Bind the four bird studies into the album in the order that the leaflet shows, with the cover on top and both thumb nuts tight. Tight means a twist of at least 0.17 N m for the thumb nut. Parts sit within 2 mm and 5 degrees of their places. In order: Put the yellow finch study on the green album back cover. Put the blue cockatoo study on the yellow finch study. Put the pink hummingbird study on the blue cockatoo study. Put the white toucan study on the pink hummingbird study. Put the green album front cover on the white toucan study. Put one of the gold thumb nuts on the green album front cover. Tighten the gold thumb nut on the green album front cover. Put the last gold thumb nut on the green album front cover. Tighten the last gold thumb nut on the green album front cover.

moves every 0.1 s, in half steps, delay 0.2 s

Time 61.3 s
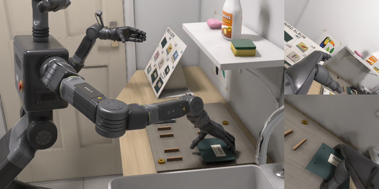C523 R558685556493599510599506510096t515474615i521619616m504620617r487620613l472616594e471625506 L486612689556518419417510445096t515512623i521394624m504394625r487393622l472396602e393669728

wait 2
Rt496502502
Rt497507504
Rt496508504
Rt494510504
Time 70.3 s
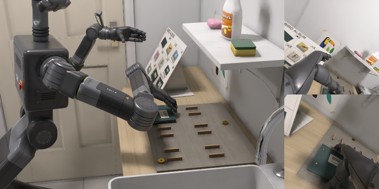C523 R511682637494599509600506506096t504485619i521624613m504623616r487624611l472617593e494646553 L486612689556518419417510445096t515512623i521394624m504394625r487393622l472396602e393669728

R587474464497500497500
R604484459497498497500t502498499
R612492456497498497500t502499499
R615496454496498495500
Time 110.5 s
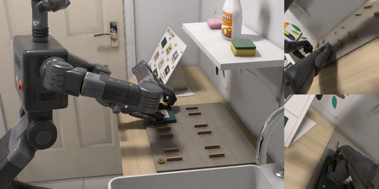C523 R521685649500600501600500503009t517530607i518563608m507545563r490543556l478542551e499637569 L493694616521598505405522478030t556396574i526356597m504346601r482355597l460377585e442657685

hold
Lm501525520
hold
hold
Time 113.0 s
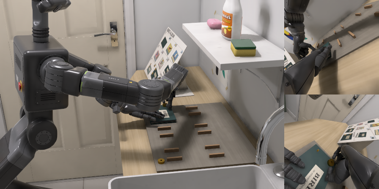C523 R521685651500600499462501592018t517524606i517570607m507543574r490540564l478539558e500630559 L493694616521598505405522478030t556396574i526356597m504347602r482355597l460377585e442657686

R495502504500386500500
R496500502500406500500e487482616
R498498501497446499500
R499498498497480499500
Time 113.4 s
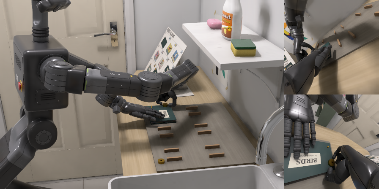C523 R521686651500600501408499540018t517524606i517570607m507543574r490540566l479539560e500631581 L493694616522598505405522478030t556396574i526356597m504347602r482355597l460377585e442657685

hold
hold
Rt500501500i500499500
Rt500505500i500495500
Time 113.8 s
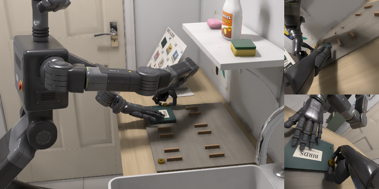C523 R520686651499600500403499525018t517524606i517570607m507543574r490540566l479539560e499629590 L493694616522598505405522478030t556396574i526356597m504347602r482355597l460377585e442657685

hold
R500500500500508500500i500495500
R500500500500534500500i501495500
R500500500500566500500t500500499i500497499 Lm500525520
R502498499499596498500t501508496i502491495m500500498r500500498l500500498e512512382
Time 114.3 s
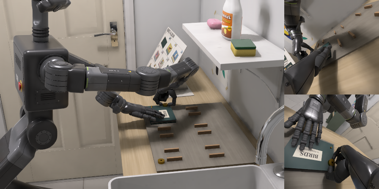C523 R521686651500600500403500526012t517528606i517566607m507543574r490540566l479539560e499629590 L493694616522598505405522478030t556396574i526356597m505347602r482355597l460377585e442657685

R503498497500614500500t502516493i503484491m500500497r500500497
R501498497502616499500t503520491i504482490m500500497l500500497e501492376
R499496498503608501500m500500497r500500497e497474399
R499498498503596501500t503522489i504479488m500500497r500500497l501501497
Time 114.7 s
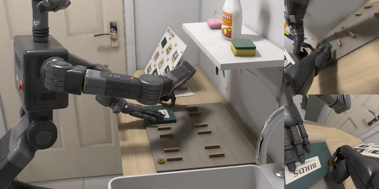C523 R521686651500600499435501576009t517529605i518564607m507543572r490540564l479539558e501631570 L493694616522598505405522478030t556396574i526356597m504347602r482355597l460377585e442657685

R497498499503586501500m500500497
R496498500502576499500i505478487m500500497r500500497l501501498
R496500500500574500500t503522488m500500497l500500498e497496477 Lm501525520
R494500502500578500500m500500497r500500497l500500498e493534488
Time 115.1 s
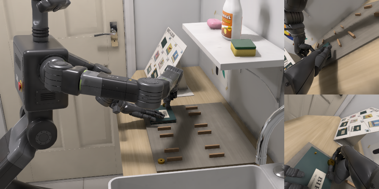C523 R522686650500600500498500600008t517530606i519563608m507544569r491540561l479540555e500626554 L493694616521598505405522478030t556396574i526356597m504347602r482355597l460377585e442657685

R496500502500584500500e489558500
R496500502500590500500m500501497r499501498l500501498
R496502502500602500500 Lm502525520
R497502503497612499500
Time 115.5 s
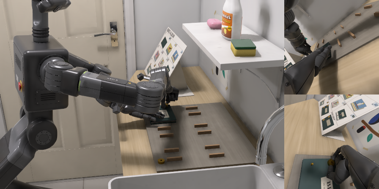C523 R521685650500600500550500586008t517530607i518563608m507544565r491540558l479540553e499630551 L493694616522598505405522478030t556396574i526356597m504347602r482355597l460377585e442657686

R497502503497614499500m500501499r500501499l500501499e504526587
R497500503499604498500
R498500505499570498500
R500500504t504523487r500502499
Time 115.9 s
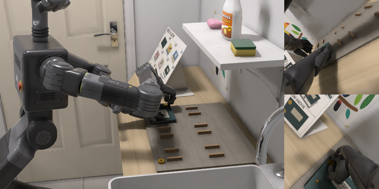C523 R521685649499600500595500531009t516530607i518563608m507545563r490541557l479541551e499636562 L493694616521598505405522478030t556396574i526356597m504347602r482355597l460377585e442657686

R500500504498506501500
hold
hold
R501500502500500500500
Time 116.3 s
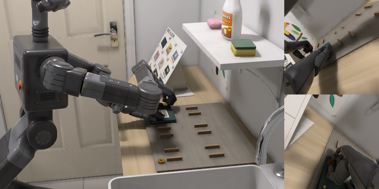C523 R521685649500600501600500500009t516530607i518563608m507545562r490543556l478542551e499639570 L493694616521598505405522478030t556396574i526356597m504347602r482355597l460377585e442657685

hold
hold
hold
R500500504498496501500t503515493i503486493
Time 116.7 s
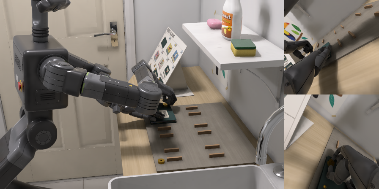C523 R521685649500600501600500500009t516530607i518563608m507545562r490543556l478542551e499639570 L493694616521598505405522478030t556396574i526356597m505347602r482355597l460377585e442657685

R500500506498486501500t500503499i500497499
R500500506498454501500t500499500i500501500
R502498506498422501500t500498500i499502500
R502498504500398500500t500497500i500502500e500474422
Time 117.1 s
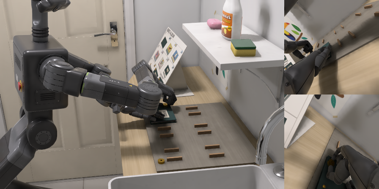C523 R521685649500600501600500503009t516530607i518563608m507545562r490543556l478542551e499639569 L493694616521598505405522478030t556396574i526356597m504347602r482355597l460377585e442657685

R502496504500388500500t500497500i500502499
R503496501502392499500t499495500i499506499m500499503r500498502l500499502e500460442
R503496501502404499500t500497499i499505499m500498507r500499504l500499503
R503498501502412499500m500498508r500498507l501498506
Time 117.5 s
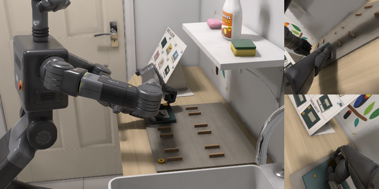C523 R521685650500600499572501569015t516526607i517566608m507545562r490543556l478542551e499634556 L493694616521598505405522478030t556396574i526356597m504347602r482355597l460377585e442657685

R502498504502414499500m500499507r500499506l500499504
R502498504502416499500t501501500i500499500m500500505r500499503l500500503
R500498504500416500500r500500502l500500502
R499500503500410500500r500500502e506510545
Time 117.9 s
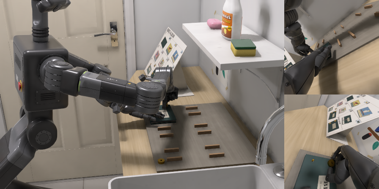C523 R521685651500600500519500598018t516523606i517571608m507543571r490541563l478540556e499629552 L493694616521598505405522478030t556396574i526356597m504347602r482355597l460377585e442657685

R499500503501406502500m500500501
R499500503500396500500r500500502l500500501
R495502504500386500500e504500613
R495502504500382500500
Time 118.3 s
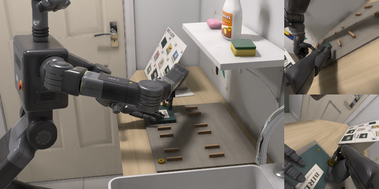C523 R521685651500600500458500591017t517524606i517569608m507543574r490541565l478540558e500631560 L493694616521598505405522478030t556396574i526356597m504347602r482355597l460377585e442657685

R497500503500390500500l501499501
R496500502500418500500
R497498499497458499500
R499498498497486499500 Lm500524521
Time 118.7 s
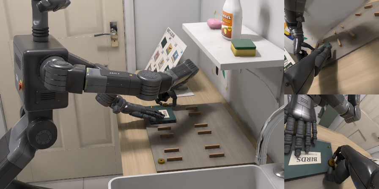C523 R521686651500600501410499543017t517524606i517569608m507543574r490541566l478540559e500631584 L493694616522598505405522478030t556396574i526356597m505347602r482355597l460377585e442657685

hold
hold
Lm501523520
Lm501524520
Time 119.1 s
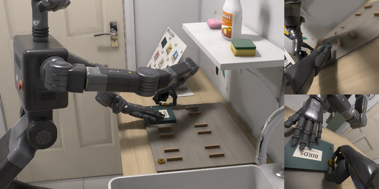C523 R521686651499600500403499525017t517524606i517569608m507543574r490541566l479539559e498630591 L493694616521598505405522478030t556396574i526356597m504346602r482355597l460377585e442657685

Rt500505500i500495500
hold
Lm501523519
R500500500499502498500i500498500
R500500500499520498500t500501498i501496498 Lm501524519
R500500500500550500500t501509496i502489495m500500498r500500498l500500498e514506434 Lm501525520
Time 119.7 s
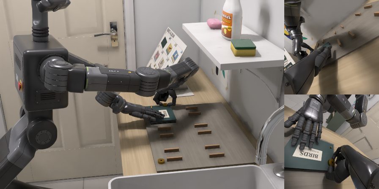C523 R521686651499600500403499525011t517528607i517566608m507543574r490541566l479539559e498630591 L493694616522598505405522478030t556396574i526356597m504346602r482355597l460377585e442657685

R501500497500582500500t502516493i504483491m500500497r500500497
R503498497500608500500t503519491i504482490m500500497l501500497
R500498496502616499500t503520490i502481489m500500497r500500497e501506372
R500498496503610501500t505522489i501479488m500500497r500500497l501501497e498486390
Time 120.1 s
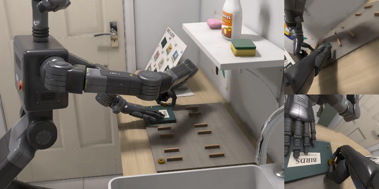C523 R521686652501600499416501554009t516529606i519564607m507543572r490541564l479539558e500631580 L493694616522598505405522478030t556396574i526356597m505346602r482355597l460377585e442657685

R499498498503600501500m500500497
R497498499503590501500i503478487m500500497r500500497l500500498
R497498499502584499500m500500497l500500498e499466455
R498500501500578500500t506522488m500500497r499500497l500500498e497482473
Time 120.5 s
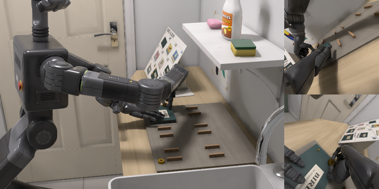C523 R521686651500600499475501597009t515530606i518564608m507543569r491541561l480540555e500629558 L493694616521598505405522478030t556396574i526356597m504346602r482355597l460377585e442657685

R496500502500578500500e493520483
R496500502500582500500m500501498r499501498l500501499
R496500502500588500500
R496500502500598500500
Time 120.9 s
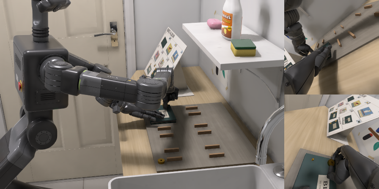C523 R521686650500600500531500595009t515530607i518563608m507543565r490540558l479540553e500627552 L493694616521598505405522478030t556396574i526356597m504347602r482355597l460377585e442657686

R496500502500610500500m500501499r500501499l500501499
R497500503497614499500
R497500503497612499500
R498500505497584499500m500500499r500502499
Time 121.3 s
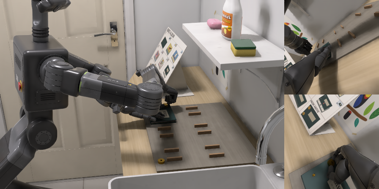C523 R521686650499600501578500563009t516530607i518563608m507544564r490541557l478541552e499633557 L493694616521598505405522478030t556396574i526356597m504347602r482355597l460377585e442657686

R498500505497544499500
hold
hold
R501500502500500500500
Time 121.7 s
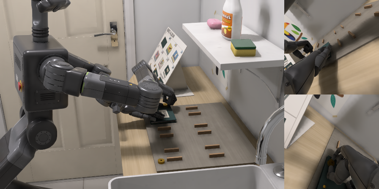C523 R521686649500600501600500501009t515529607i518563608m507545563r490543556l478542551e499637570 L493694616521598505405522478030t556396574i526356597m504347602r482355597l460377585e442657686

hold
hold
hold
hold
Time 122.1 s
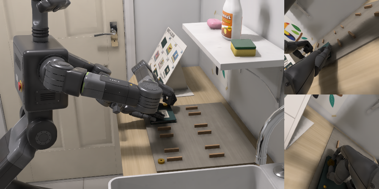C523 R521686649500600501600500500009t515529607i518563608m507545562r490543556l478542551e499638570 L493694616521598505405522478030t556396574i526356597m504347602r482355597l460377585e442657685

R500500504498496501500t504513494i502488494 Lm502525521
R500500506498486501500t500501500i500499500
R500498506497456499500t500499500i500501500
R502498506497422499500t500498500i500502500
R502498506498396501500t500497500i500502499e501474424
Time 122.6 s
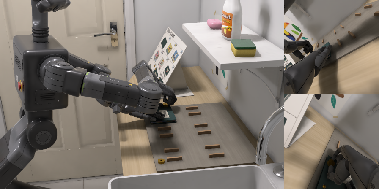C523 R521685650500600501600500507010t515529607i518564608m507545562r490543556l478542551e499637569 L493694616521598505405522478030t556396574i526356597m504346602r482355597l460377585e442657685

R502496504498388501500t500497500i500502499
R503496501500396500500t500495500i499505500m500499504r500499502l500499501e499460444
R503496501502406499500t501497499m500498507r500498506l501498505
R503496501502416499500m500498508r500498504l500499504
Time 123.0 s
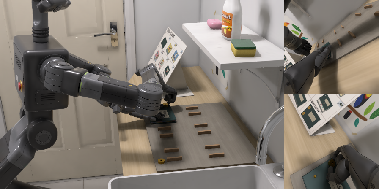C523 R521685651500600499572501569015t515526607i517566608m507545562r490543556l478542551e499633556 L493694616521598505405522478030t556396574i526356597m505346602r482355597l460377585e442657686

R502498504502418499500m500500506r500497504l500499503 Lm501525520
R503498503502418499500t501501500m500501505r500498504l500500502
R502498504501420502500
R499500503501414502500
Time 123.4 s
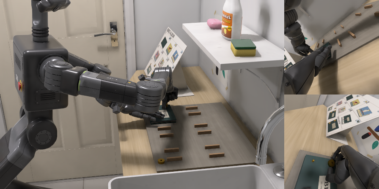C523 R521685651501600500521500598018t516523606i517570608m507543571r490540561l478540555e499628552 L493694616521598505405522478030t556396574i526356597m505346602r482355597l460377585e442657685

R497500503500408500500r500500502l500500502e507510558
R497500503500402500500
R500498504499392498500r500501501
R497502503500384500500r500501501l501500501
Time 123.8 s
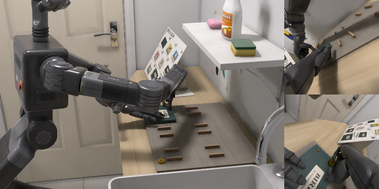C523 R521685651500600500462500592018t517524606i517570608m507544574r490539565l478540557e500631559 L493694616522598505405522478030t556396574i526356597m504347602r482355597l460377585e442657685

R497502503500386500500e491486631
R494500502500406500500
R498498501499446498500l500499501 Lm501525519
R499498498497480499500
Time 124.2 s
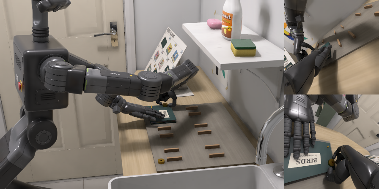C523 R521686651500600501408499540017t517524606i517570608m507544574r490540566l479540559e500631582 L493694616522598505405522478030t556396574i526356597m504347602r482355597l460377585e442657685

Lm501524519
Lm501525520
Lm501524520
hold
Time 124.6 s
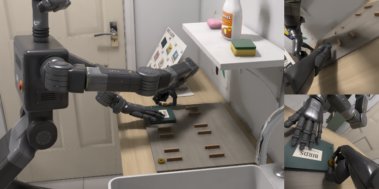C523 R521686651500600500403500525017t517524606i517570608m507544574r490540566l479539560e499629590 L493694616521598505405522478030t556396574i526356597m504347602r482355597l460377585e442657685

Rt501504500i501496500 Lm501525521
Rt501505500i501495500 Lm501525521
Ri501495500
Ri500495500
R498500501500510500500i501495500
R500500500500536500500t499498500i500498499
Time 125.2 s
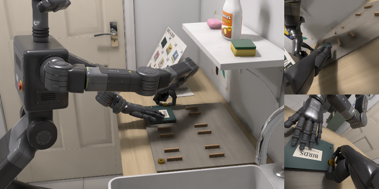C523 R521686651500600500403500525011t518528606i518566608m507544574r490540566l479539560e499629590 L493694616521598505405522478030t556396574i526356597m505346602r482355597l460377585e442657685

R502500499500562500500t500508496i502491494m500500498r500500498l500501498
R501500497500586500500t502517492i503484490m500500497r500500497l501500497e511510396
R502498499500600500500t503521490i504480488l501501497
R501498497502600499500t502520490m500500497r500500497l501501497
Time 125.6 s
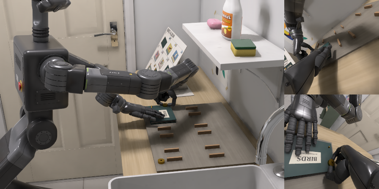C523 R521686651500600499411500546010t517528606i518564608m507544573r490540566l478539559e500631583 L493694616521598505405522478030t556396574i526356597m505346602r482355597l460377585e442657685

R497498499503584501500t502522489i504478487m500500497r500500497e498494412
R497498499503550501500t502522488m500500497l500500498
Rm500500497r500500497l500500498
R496498502500504500500i505478486m500500497l500500498 Lm501526521
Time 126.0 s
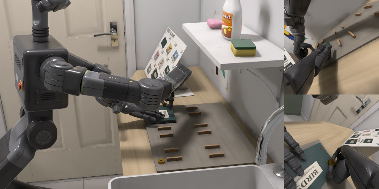C523 R521686651500600500457500590009t518530606i518563608m507544569r490540562l479540555e501631562 L493694616521598505405522478030t556396574i526356597m504346602r482355597l460377585e442657685

hold
Rm500500497r500501498l500501498
hold
R498500501500524500500
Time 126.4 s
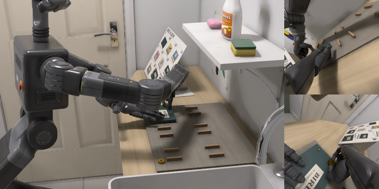C523 R521686651500600500465500594009t518530607i518563608m507544566r490540559l479540553e501630560 L493694616521598505405522478030t556396574i526356597m504346602r482355597l460377585e442657685

R498500501500556500500m500501499r499501498l500501499
R497500499500576500500
R497500499500578500500
R496500500500578500500r500502499e495500478 Lm501526521
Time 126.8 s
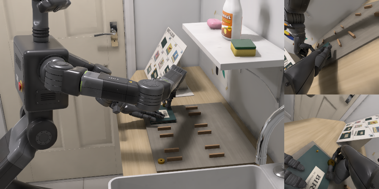C523 R521686651500600500482500598009t518530607i518563608m507544564r490541557l478541552e500629557 L493694616521598505405522478030t556396574i526356597m504346602r482355597l460377585e442657685

R494500500498582501500e489538489
R496500500498590501500
R496500502500598500500
R494500502500608500500
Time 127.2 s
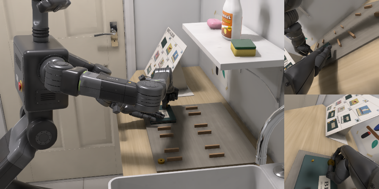C523 R521686650500600500536500593009t518530607i518563608m507545563r490543556l478542551e499630551 L493694616521598505405522478030t556396574i526356597m504346602r482355597l460377585e442657685

R494500502500616500500
R495500504497614499500
R497500503497598499500
R498500505497560499500
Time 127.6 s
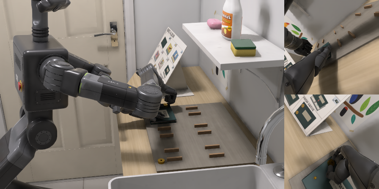C523 R521686650499600501589500545009t518530607i518563608m507545563r490543556l478542551e499636559 L493694616521598505405522478030t556396574i526356597m504346602r482355597l460377585e442657686

R500500504498526501500
R500500504
hold
R501500502500500500500 Lm502527521
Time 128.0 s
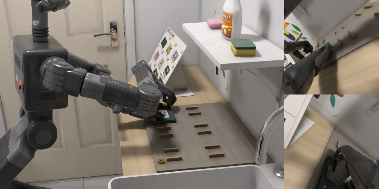C523 R521686649500600500600500501009t518530607i518563608m507545563r490543556l478542551e498640570 L493694616521598505405522478030t556396574i526356597m504346602r482355597l460377585e442657685

hold
hold
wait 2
R500500504498496501500t501513494i503487493
R500500506498488501500t500501500i500498500
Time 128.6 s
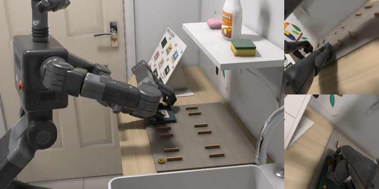C523 R521686649500600501600500500009t518530607i518563608m507545563r490543556l478542551e498640570 L493694616522598505405522478030t556396574i526356597m505347602r482355597l460377585e442657685

R500498506498456501500t500499500i500501500 Lm501526521
R500498506500422500500t500498500i499502500
R502498504500398500500t500497500i500502499e501474419
R503496501500388500500t500497500i500502500
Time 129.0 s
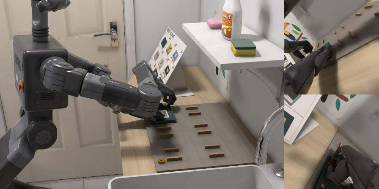C523 R521686650500600500599500513010t517529607i518564609m507545563r490543556l478542551e498640568 L493694616522598505405522478030t556396574i526356597m505347602r482355597l460377585e442657685

R503496501500392500500t499494501i499506499m500499504r500499502l500499501e501460439 Lm501526521
R503496501502404499500t499495499i499505499m500500506r500498506l501498505
R502496504503412501500t499498499m500500506r500499504l500499503
R502498504503416501500t500501499m499500506r500497504l501498506
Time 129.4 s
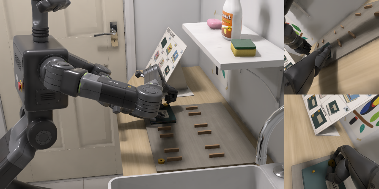C523 R521685650500600499559501580018t517524608i517569608m507544565r490543557l478541552e499634554 L493694616522598505405522478030t556396574i526356597m504347602r482355597l460377585e442657685

R503498503502416499500i500499500m499499505r500498504
R501498502500416500500m500499504
R499498503500410500500l500500502
R497500503501404502500m500500501r500500502e507504564
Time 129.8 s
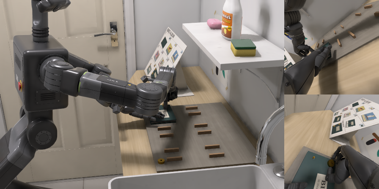C523 R521685651500600500505500600018t517523606i517570607m506544573r490539563l479539558e499631553 L493694616521598505405522478030t556396574i526356597m504347602r482355597l460377585e442657685

R498500505500396500500
R498500505500386500500r500501501
R495502504500384500500r500501501
R496502502500388500500
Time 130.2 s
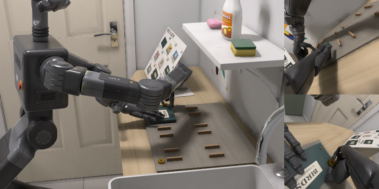C523 R521685651500600500441500581018t517524606i517570608m506544574r490539565l478539559e500632565 L493694616521598505405522478030t556396574i526356597m504347602r482355597l460377585e442657685

R496498502500416500500e487478600
R498498501497458499500
hold
hold
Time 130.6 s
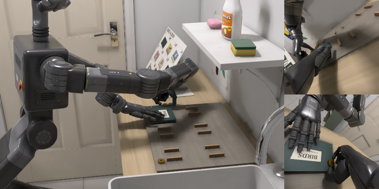C523 R520686652499600501404499527018t517524606i517570608m506544574r490540566l479539559e499631588 L493694616522598505405522478030t556396574i526356597m505346602r482355597l460377585e442657685

R499500498500500500500
hold
hold
Rt500503500i500497500
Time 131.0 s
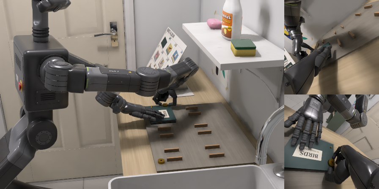C523 R520686651500600500403500525018t517524606i517570608m506544574r490540566l479539559e498630590 L493694616522598505405522478030t556396574i526356597m504347602r482355597l460377585e442657685

Rt500505500i500495500
R500498500500502500500
R500498500500508500500i500495500
R500498500500534500500t500502500i500499500
R500500500499566498500t500500499i500497499
